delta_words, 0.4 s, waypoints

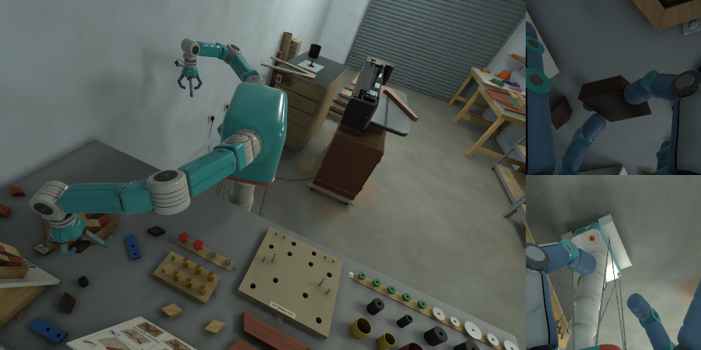R -273 653 1341, -1 100 0, 96 1 28, 40, tips 0 -27 112, 97 0 108, 0 27 111, -96 0 109. L -424 785 438, 0 100 0, -10 0 99, 27, tips 0 21 112, 81 0 120, 0 -19 112, -81 0 120. Base. Camera 893, 13 66 74, 98 -19 0

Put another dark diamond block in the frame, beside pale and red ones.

R near 1 tipaway 0t500500500i500500500m500500500r500500500 L left 55 down 25 away 90 cw 2 close 15t500488492i505500497m500518489r495500497 B501500500
